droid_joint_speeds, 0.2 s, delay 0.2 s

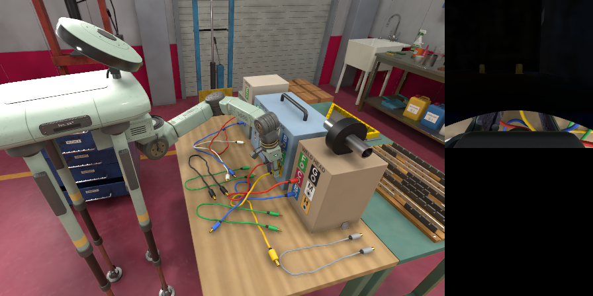R joints -13 104 78 104 88 95 102, 643 -327 897, 25 -6 -97, -25 -97 -1, 32. Torso joints 564. Base. Camera 63 -882 1549, 41 71 -57, 86 -50 0

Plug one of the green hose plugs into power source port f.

[0.08, 0.10, -0.22, -0.08, -0.15, 0.19, 0.05, 0.74, -0.007, 0.000, 0.000, 0.00]
